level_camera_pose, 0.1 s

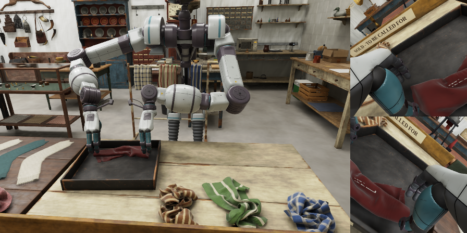R -391 541 1012, 0 100 1, 12 1 -99, 54, tips 21 21 153, 30 95 155, 6 95 155. L -147 536 1002, 0 100 -1, -6 1 100, 65, tips 21 -16 153, 30 -101 155, 6 -101 155. Base. Camera 1402, -1 36 93, 100 2 0
R402635503500600501512501401054t500500500i500500500m500500500 L463634500500600499494501600065t500500500i500500500m500500500 B500500500

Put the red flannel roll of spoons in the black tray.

R402636503500600501512501401054t500499500i501500500m500501500 L463635500500600499494501600065
